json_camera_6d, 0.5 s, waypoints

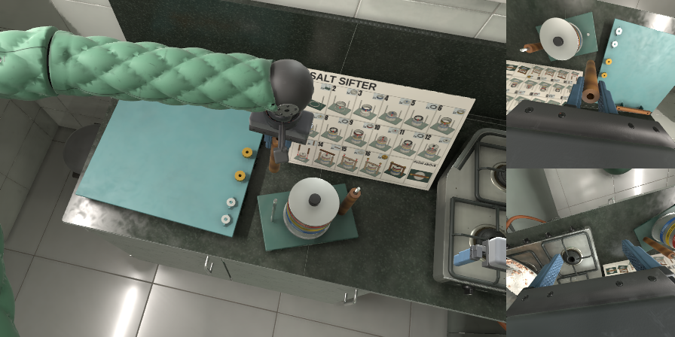R 465 194 767, 0 38 93, -97 -22 9, 110. L 51 -51 815, 0 37 93, -96 -26 10, 25. Camera 1088, 0 -38 -93
{"right": {"position": [0.465, 0.194, 0.767], "rotation": [-0.236, 0.900, -0.368, -0.972, -0.219, 0.088], "gripper": 0.110}, "left": {"position": [0.051, -0.051, 0.815], "rotation": [-0.282, 0.891, -0.356, -0.959, -0.263, 0.101], "gripper": 0.025}}

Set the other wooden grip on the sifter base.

{"right": {"position": [0.465, 0.194, 0.767], "rotation": [-0.236, 0.899, -0.368, -0.972, -0.219, 0.088], "gripper": 0.110}, "left": {"position": [0.057, 0.005, 0.778], "rotation": [-0.288, 0.886, -0.363, -0.958, -0.268, 0.105], "gripper": 0.000}}
